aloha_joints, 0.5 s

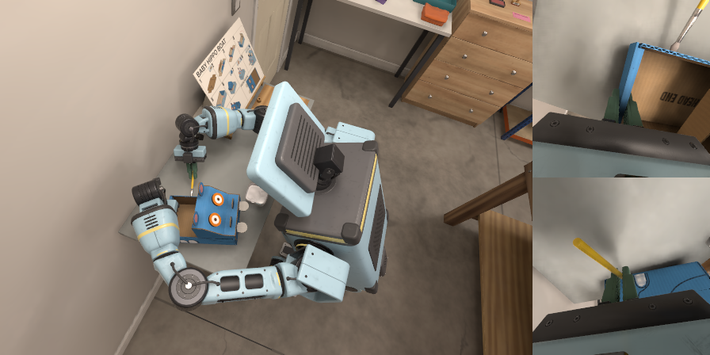R joints 116 7 -70 57 -77 92 -57, 586 30 923, -24 45 -86, -94 -32 10, 7. L joints 131 35 -97 79 -77 93 -27, 584 218 906, -10 -3 -99, -94 -33 11, 9. Torso joints 333. Base. Camera 227 457 1881, 8 -49 -87, -93 -36 12
[2.293, 0.608, -1.687, 1.385, -1.341, 1.623, -0.466, 0.08, 2.028, 0.119, -1.214, 0.986, -1.344, 1.606, -0.989, 0.06, 0.333, 0.000, 0.000, 0.000]

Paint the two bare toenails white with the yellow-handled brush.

[2.292, 0.606, -1.685, 1.383, -1.333, 1.626, -0.463, 0.00, 2.031, 0.151, -1.202, 1.052, -1.335, 1.605, -0.948, 0.00, 0.333, 0.000, 0.000, 0.000]
